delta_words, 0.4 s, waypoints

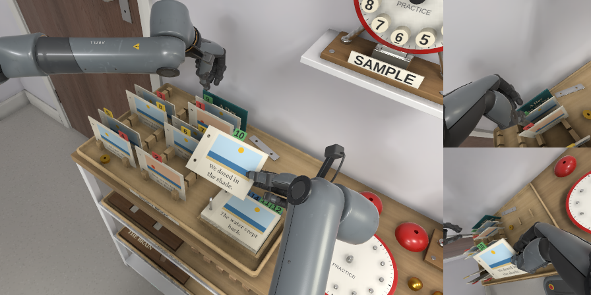R 78 549 405, -85 21 49, 44 79 43, 0, tips 17 40 123, 24 54 125, 6 53 123, -13 42 57. L -16 525 673, 0 100 1, -58 0 -81, 12, tips 17 -32 123, 25 -61 125, 6 -61 124, -13 -40 66. Base. Camera 727, 2 75 66, 100 -2 0

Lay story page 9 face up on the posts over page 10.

R right 19 down 14 near 25 tipnear 15 cw 1 tipleft 8t505529485i498481491m500488494r500499500 L left 8 down 44 away 28 tipaway 4 tipright 3 open 1t500500500i501500500m500500500r500500500 B500500500
